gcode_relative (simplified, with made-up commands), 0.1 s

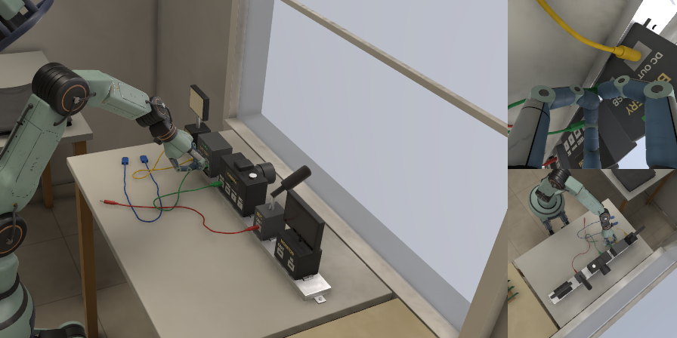R 566 220 53, 59 -4 -81, 81 1 59, 6, tips 0 0 126, 15 7 133, -16 7 133. Base. Camera 25 -1316 1071, 37 77 -53, 92 -38 10

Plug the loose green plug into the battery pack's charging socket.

G91 G1 X-5.7 Y-4.3 Z11.0 A0.7 B1.8 C1.0 S27.0
M100 (thumb) 0.0 -7.6 2.6
M100 (index) -2.2 -1.1 -0.5
M100 (middle) 2.3 -2.8 -0.9
